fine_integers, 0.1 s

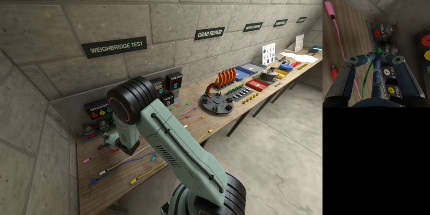R 541 277 940, 78 46 -43, 63 -64 44, 4, tips 0 -11 146, 7 4 145, -9 7 146. Base. Camera 40 167 1567, 62 -38 -69, -52 -85 0
54133,27684,94037,-22947,-13277,-16682,383,0,-1085,14602,700,383,14480,-857,676,14638,0,0,0

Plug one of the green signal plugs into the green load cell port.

53695,27799,93623,-24691,-11631,-17136,0,0,-735,14454,450,283,14380,-496,315,14426,1,-2,0
